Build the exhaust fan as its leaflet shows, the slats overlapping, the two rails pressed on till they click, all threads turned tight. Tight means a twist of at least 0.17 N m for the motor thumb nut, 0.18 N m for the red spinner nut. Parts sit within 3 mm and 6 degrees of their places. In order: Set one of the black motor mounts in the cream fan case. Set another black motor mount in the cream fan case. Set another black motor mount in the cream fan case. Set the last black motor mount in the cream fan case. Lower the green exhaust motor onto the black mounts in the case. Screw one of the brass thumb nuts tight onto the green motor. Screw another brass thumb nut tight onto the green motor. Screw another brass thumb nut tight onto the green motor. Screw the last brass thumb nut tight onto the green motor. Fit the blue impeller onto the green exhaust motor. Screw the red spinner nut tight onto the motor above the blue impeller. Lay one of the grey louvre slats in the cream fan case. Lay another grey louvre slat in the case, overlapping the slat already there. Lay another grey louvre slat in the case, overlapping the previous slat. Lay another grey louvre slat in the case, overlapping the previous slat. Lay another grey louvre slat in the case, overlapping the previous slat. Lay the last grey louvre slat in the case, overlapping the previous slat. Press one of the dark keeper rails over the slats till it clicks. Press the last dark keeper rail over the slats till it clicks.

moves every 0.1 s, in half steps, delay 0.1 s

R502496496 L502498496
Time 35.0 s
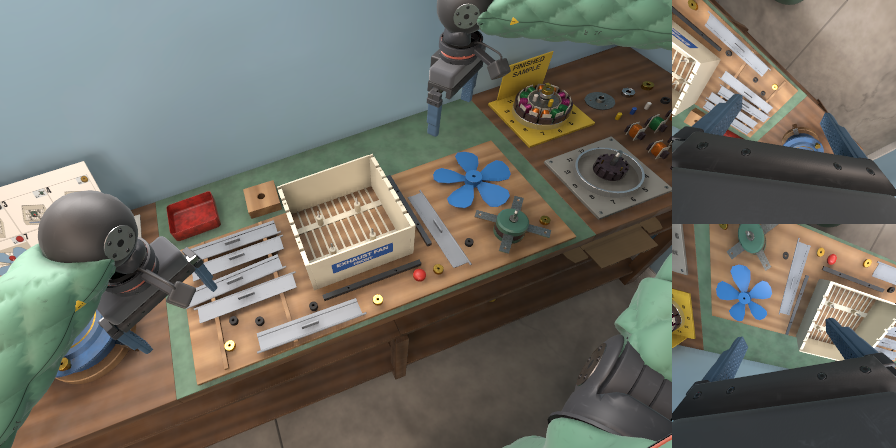C554 R541638408500600500435500424110e663600378 L427634309500600500435500424110e390601190

B496503500
B487510500
B479516500
R501490487 L501492487 B479516500
L500494491 B488509500
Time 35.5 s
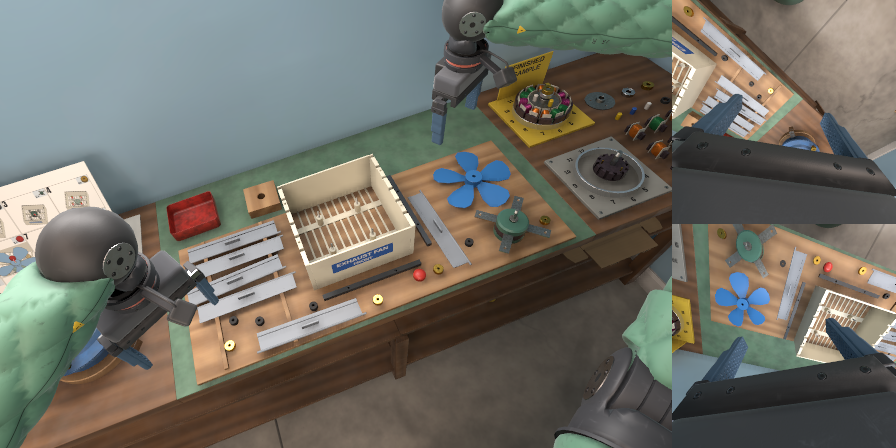C554 R543637401500600500435500424110e664600371 L429634301500600499435499424110e391601183

hold
hold
hold
hold
hold
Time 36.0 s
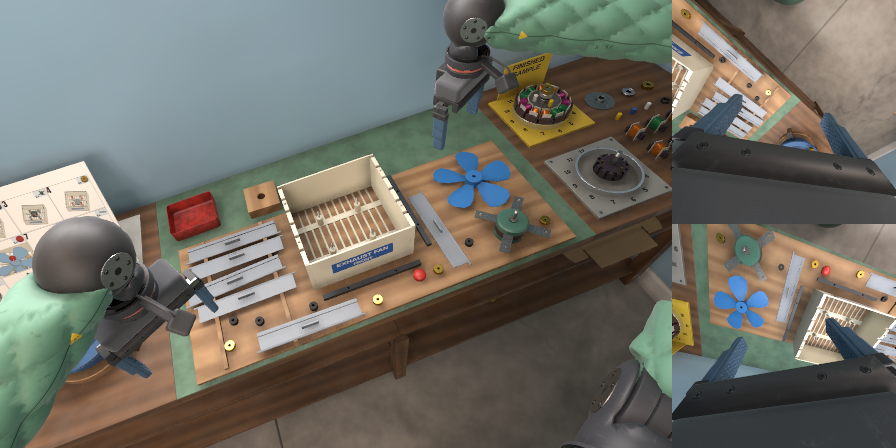C554 R543639400500600499435499424110e664600368 L428635301500600499435499424110e392601181

hold
hold
hold
hold
R505504494500516500500 L502508510
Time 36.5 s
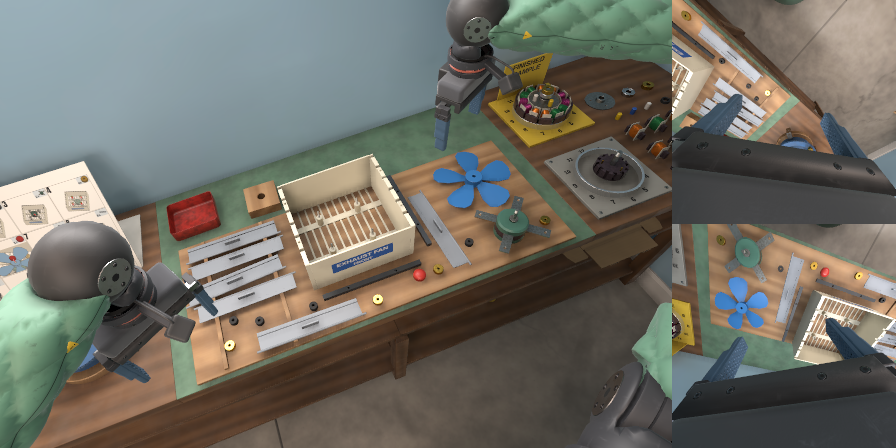C554 R543638399500600500435500424110e665600368 L429634299500600499435500424110e392601181

R511514485500534500500 L503522521500498500500
R517528477502560501500 L502542543500496500500
R521542472502582501500 L501560564502494501500e495518568
R526550472500598500500 L503574579502494501500e496520580
R529552471500602500460e519478469 L504574581502494501460e498524585
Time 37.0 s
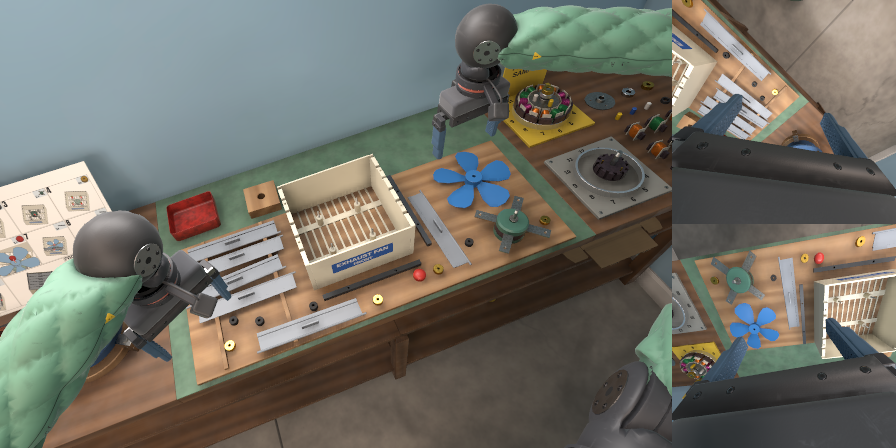C554 R547646394500600500406500466110e669601365 L429646311500600500437500422110e391603190

R528556467500606500460e517468464 L505582579500494500460e497532587
R527566466500606500460e510464463 L503586574503494499460e499538583
R525582470500600500460e503466469 L502590563503494499460e497542573
R524600471500594500470e497468477 L503600556502494501464e496548571
R521610479500574500500e486480496 L501602545e495550559
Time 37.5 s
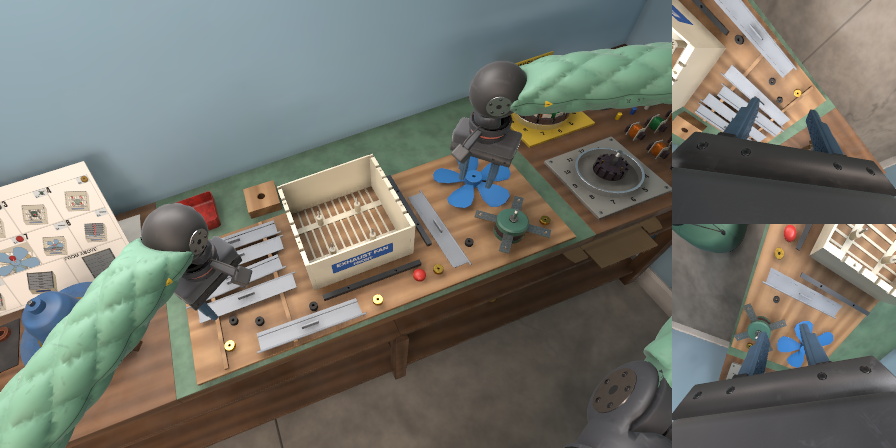C554 R554666387500600500419500558034e675594354 L430669331500600500442500419056e391611210

R516618483500556500500e480492515 L503608537502498501500e494554552
R510618487500536500500 L501608522e492556541
R506610492502520501500 L501602512e492554532
R503588495502510501500 L501580503e494546523
R502560496 L501552498e495532515
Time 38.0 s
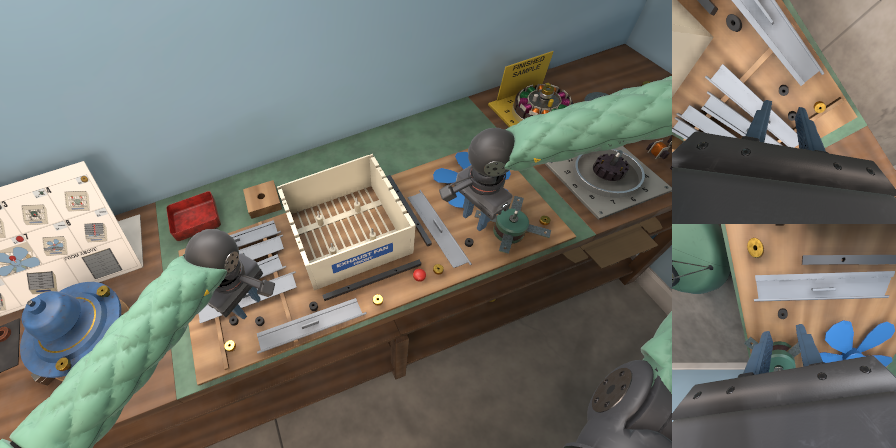C554 R557698384500600500447500585034e671592357 L431699339500600500443500418035e389624221

R503532495 L502526496
R500508496 L501506498500498500500
R499498497
L499498497
hold
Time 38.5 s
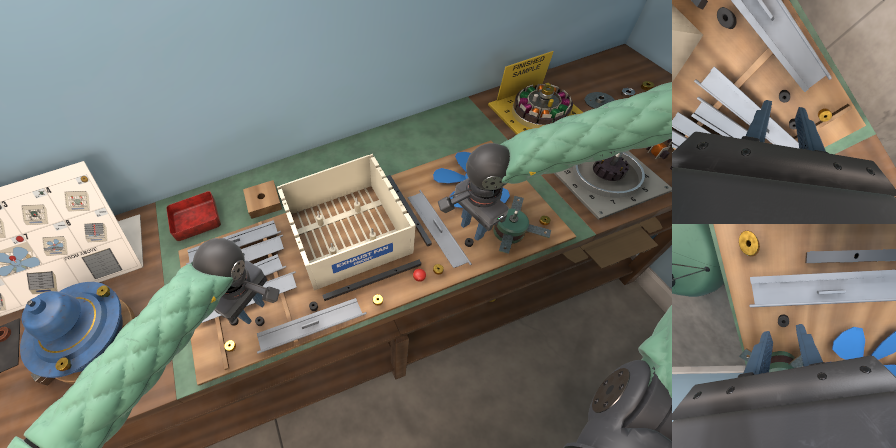C554 R557704384500600500448500585034e669595360 L431704339500600500444500417035e388627222

hold
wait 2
L502496496
R502494496 L501494494
R503492495 L501494494
hold
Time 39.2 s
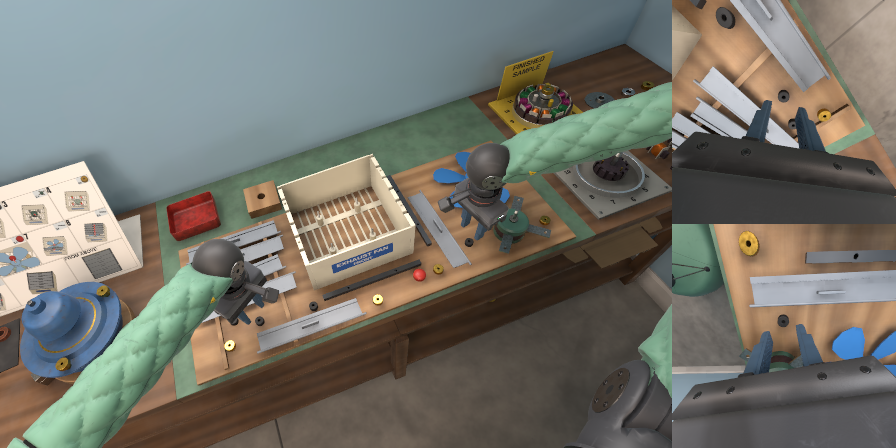C554 R557704384500600500448500585034e669595360 L431704339500600500444500417035e388627222

hold
hold
L501512498
L501528498
L501544498
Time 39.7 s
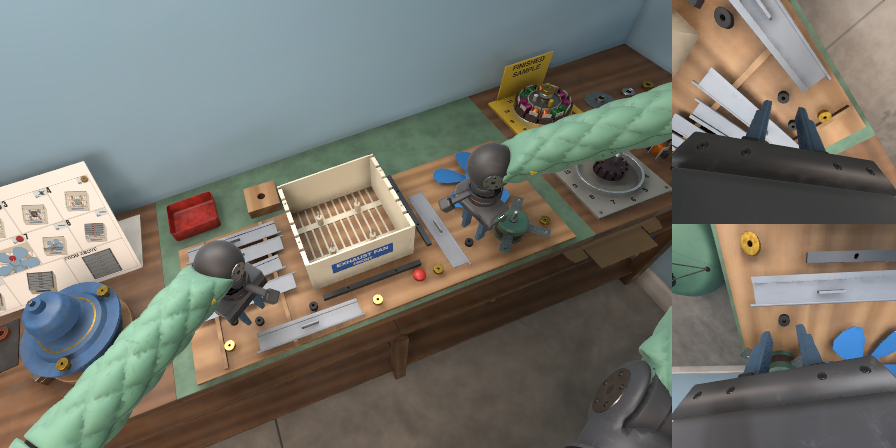C554 R557704383500600500448500585034e670594360 L431706339500600500444500417035e388628222

L500550500
L500544500
L501530498e499518511
L500514496e502506510
Le501506507
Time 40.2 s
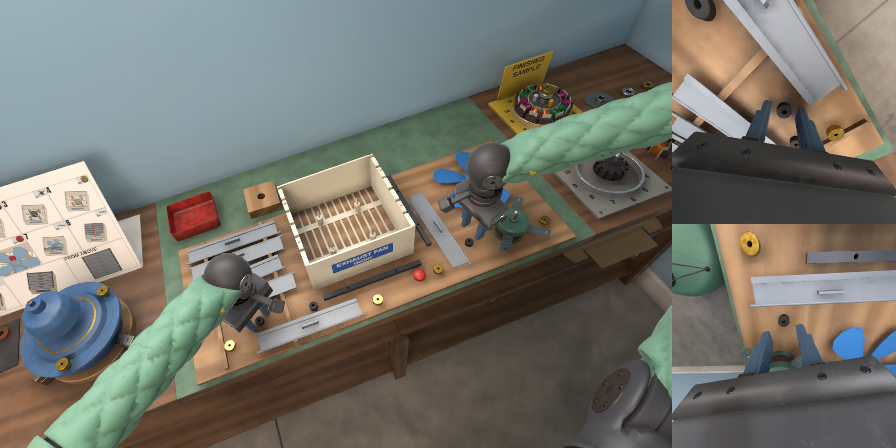C554 R557704384500600500448500585034e670594360 L431717339500600500444500417035e387634224

hold
L501498498
L501498498502500501477
hold
hold
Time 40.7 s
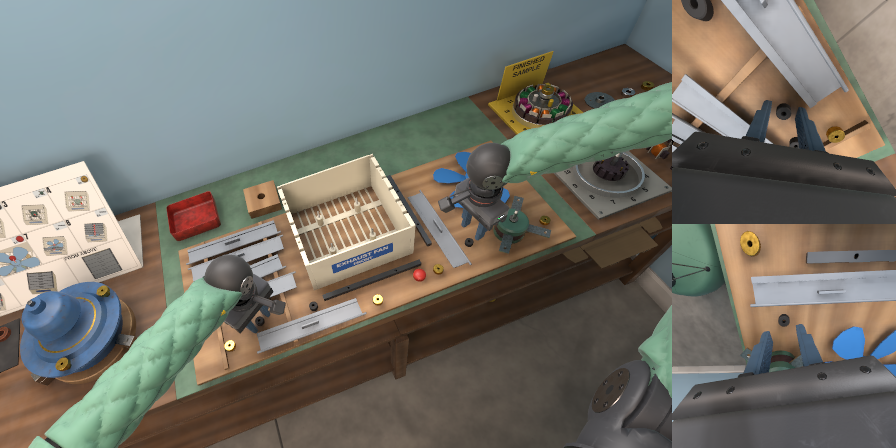C554 R557704384500600500448500585034e670594360 L431717339500600500444500417035e387634224

hold
hold
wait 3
L499480497
L501460498
L505434503
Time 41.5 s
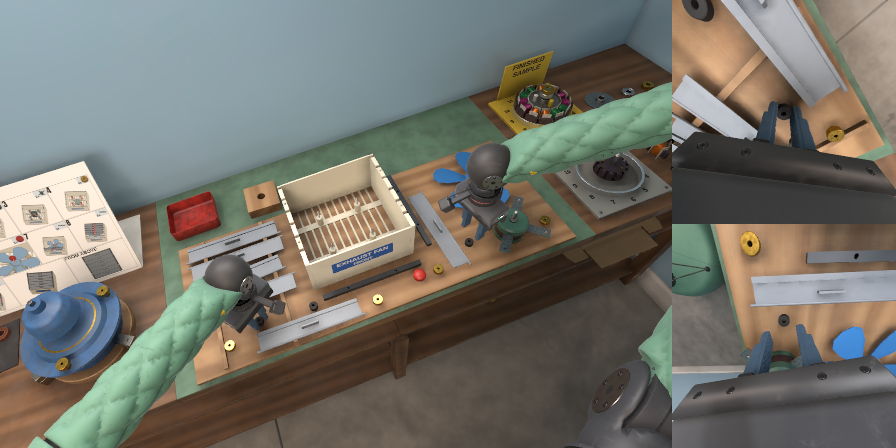C554 R557704384500600500448500585034e670594360 L431716339500600501444500417019e387633223

L510412507e513464510
L525400522e522456528
L541404536498498499500e529458546
L557416553500496500500e537466568
L566436563500494500500e543472579
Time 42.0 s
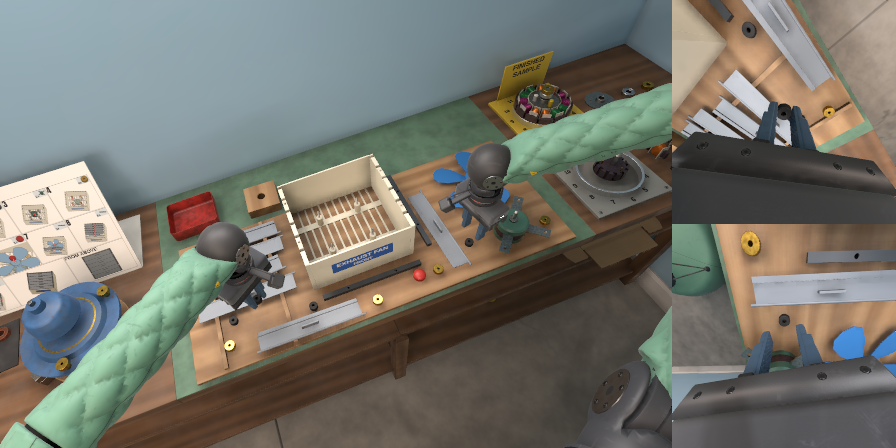C554 R557704383500600500448500585034e670594360 L436694344500600500444500417019e392622227

R499498497 L574452569500494500500e549480589
L578462574501494498500e554486593
L580474574503494499500
L579480576502494501500
L579490576
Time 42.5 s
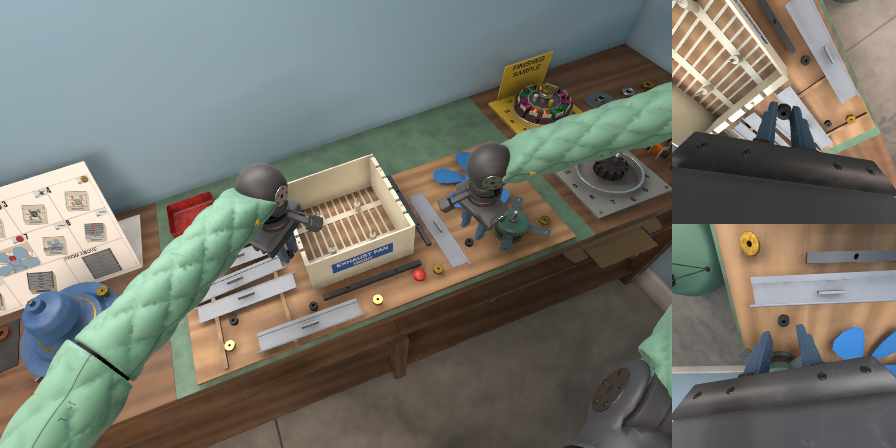C554 R557704384500600500448500585034e669594360 L456682364500600500449500414019e405615248

L576504570500496500500e563512588
L557524553e551518572
L536540532503496499500
L515554511503498499500
L503560499
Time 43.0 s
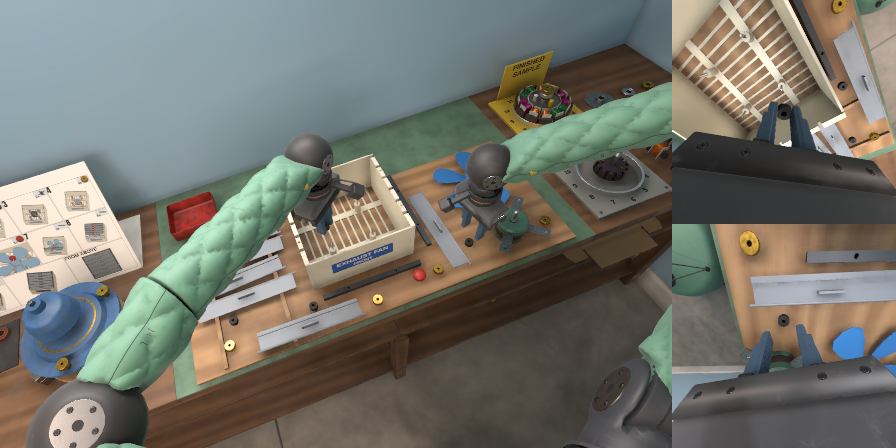C554 R557704384500600500448500585034e669594360 L474686380500600500452500412019e418617267

L499546497
L501526498
L503518497
L502514496
L499510497
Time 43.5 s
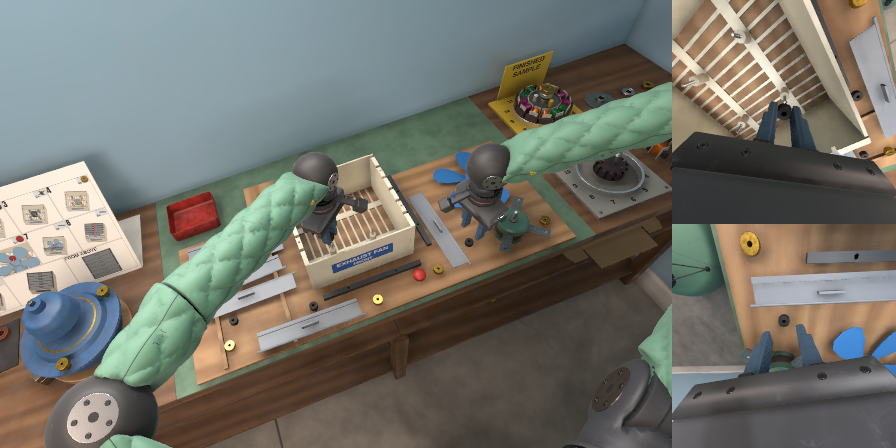C554 R557704384500600500448500585034e670594360 L474698381500600500452500412019e417623269

L499504497
hold
L501498498
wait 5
L500498496
L501500494
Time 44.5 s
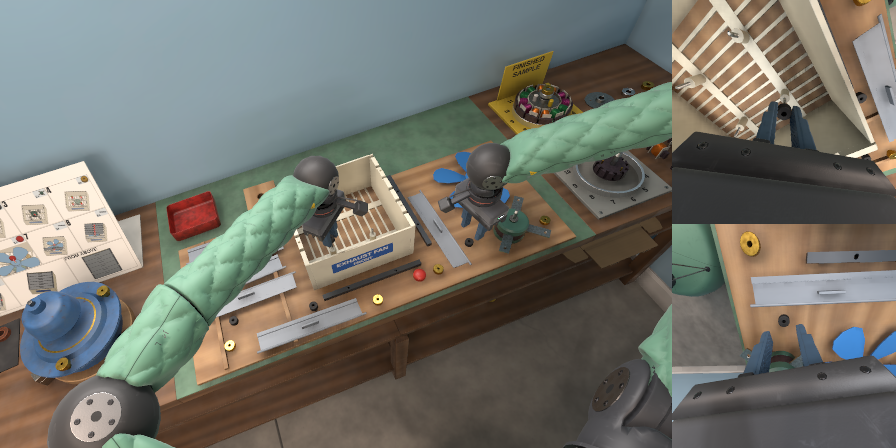C554 R557704384500600500448500585034e669594360 L474700381500600500452500412019e417625269

L501504494
L500506496
L501508498
L501508498
L502508496
